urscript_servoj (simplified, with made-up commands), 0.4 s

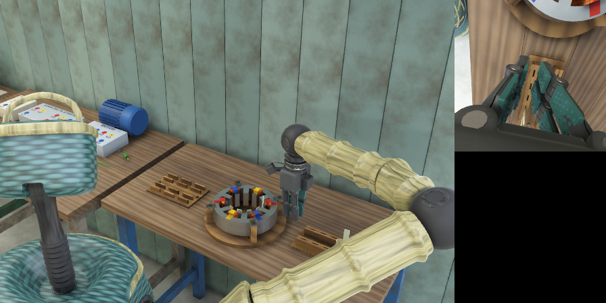R joints 141 59 43 113 -68 -80 -21, 651 -360 138, 0 0 -100, 89 -45 0, 16. Torso joints 500. Camera -533 -434 1007, 85 19 -50, 21 -98 -1
servoj([2.4571, 1.0237, 0.7523, 1.9752, -1.1949, -1.4034, -0.3652])
rq_move(219)
set_torso([0.500])

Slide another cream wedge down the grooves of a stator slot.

servoj([2.5362, 1.1918, 0.6966, 1.9669, -1.2726, -1.5108, -0.5535])
